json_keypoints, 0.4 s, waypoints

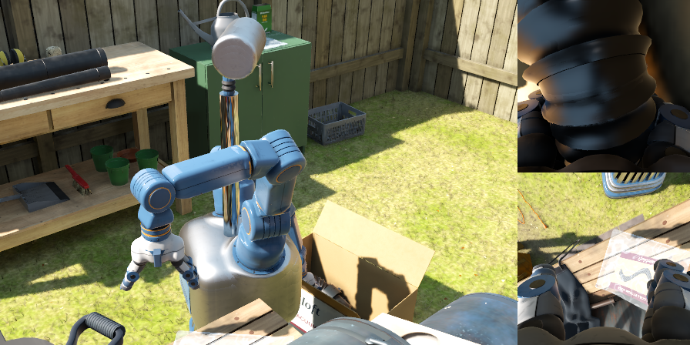R -300 -450 1024, 0 0 -100, 99 -17 0, 115, tips 0 -72 116, 15 70 117, -15 70 117. L 373 305 204, 18 0 -98, -98 -1 -18, 88, tips 0 55 116, 14 -58 116, -15 -54 117. Camera -413 -1443 1805, 28 84 -47, 95 -31 1
{"right": {"points": [-299.9, -449.6, 1143.6, -366.5, -438.2, 1023.7, -233.9, -461.1, 1023.4], "thumb": [0.0, -71.7, 115.7], "index": [15.3, 70.5, 117.4], "middle": [-15.3, 70.5, 117.4]}, "left": {"points": [351.8, 305.9, 321.6, 320.2, 304.8, 193.9, 426.5, 306.0, 213.2], "thumb": [0.0, 54.6, 116.2], "index": [14.5, -58.0, 116.3], "middle": [-14.9, -54.0, 116.8]}}

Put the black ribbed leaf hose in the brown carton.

{"right": {"points": [-300.1, -449.6, 1143.6, -366.6, -438.1, 1023.8, -234.0, -461.1, 1023.5]}, "left": {"points": [353.2, 307.0, 323.6, 327.4, 305.7, 196.9, 422.0, 306.7, 214.1], "thumb": [0.0, 55.8, 116.1], "index": [14.3, -59.1, 116.4], "middle": [-15.1, -55.0, 116.8]}}
